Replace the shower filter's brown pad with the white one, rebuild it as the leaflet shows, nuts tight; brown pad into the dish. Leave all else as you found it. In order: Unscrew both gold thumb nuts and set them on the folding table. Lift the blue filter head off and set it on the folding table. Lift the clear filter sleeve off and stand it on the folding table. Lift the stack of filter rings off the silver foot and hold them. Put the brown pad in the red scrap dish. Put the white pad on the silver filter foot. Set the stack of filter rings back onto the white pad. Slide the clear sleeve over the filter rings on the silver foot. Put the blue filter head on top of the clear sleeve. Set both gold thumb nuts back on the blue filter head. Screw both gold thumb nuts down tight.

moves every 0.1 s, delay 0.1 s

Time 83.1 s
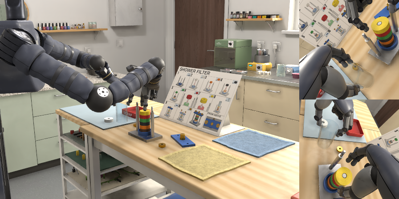C513 R494592618486599499492500600057t515511624i523583625m506583625r490540566l478539560e456565537 L466596644500600500403500477049t515485624i524421625m506421625r490458556l478458551e408551712

L499519500t502479496
L499511499t501490499i499506500m500505500
L499504499500501500500t500501500i500499500m500499500
L501500500t500502500i500498500m500498500
Lt500502500i500497500m500497500
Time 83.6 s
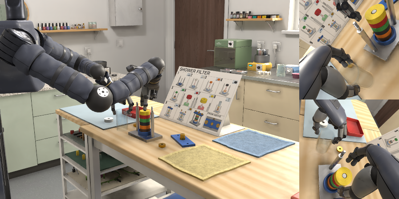C513 R493592618486599499492500600057t515511624i523583625m506583625r490540566l478539560e456565537 L466605644500600500402500478051t515486624i523421625m506421626r490458556l478458551e406555712

L500493500t500503500i500496500m500496500
L500483500t500508500i500492500m500492500r500501502l500501502
L499471501499502500500r500501504l501502503
L498461503498505500500t500505500r500503505l501502506
L497464506496509499500r500501506
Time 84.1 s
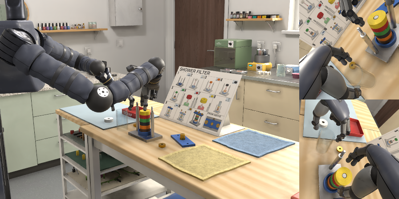C513 R494592618486599499492500600057t515511624i523583625m506583625r490540566l478539560e456565537 L466599644500600499402500479067t515494625i524412625m506412625r490458558l478459553e407553713

L495477508494513499500l500500503
L494487510493516500500r500499503l500500502
L495491510492517500500r500500502l500500502e471481520
L495492510492517501500r500500502
L495492510492517501500
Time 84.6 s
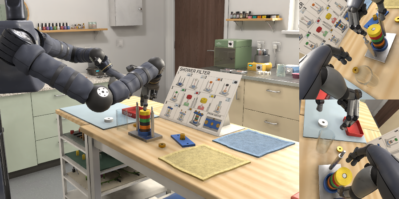C513 R493592618486599499492500600057t515511624i523583625m506583625r490540566l478539560e456565537 L464587648499599489400500503070t515496624i524411625m506411625r490459565l479461559e396543723

L495493510492517501500
L495493510492517502500
L495492510492517502500
L496492510493517502500
R500500500 L496493509493516503500
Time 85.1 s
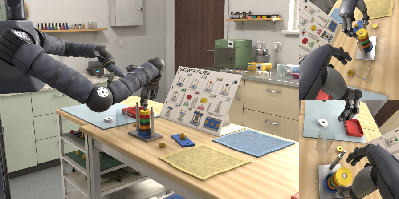C513 R493592618486599499492500600057t515511624i523583625m506583625r490540566l478539560e456565537 L460583652491597477406499534070t515496624i524411625m506411625r490460566l479460559e384536728

L497494508494515503500
L498496506496510502500
L498498502498505501500
hold
hold
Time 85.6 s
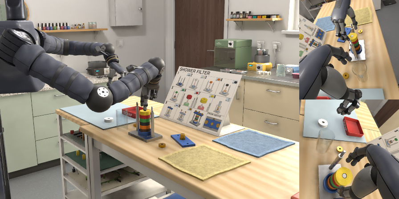C513 R494592618486599499492500600057t515511624i523583625m506583625r490540566l478539560e456565537 L459580656482594471416500554070t515496624i524411625m506411625r490460566l479460559e382535729

hold
Li500499500m500501500
Lt501504501i498494501m499516495
Lt501510500i495488500m499537478
L500500500t500514499i493486499m500540460
Lt500512498i494490498m500526458
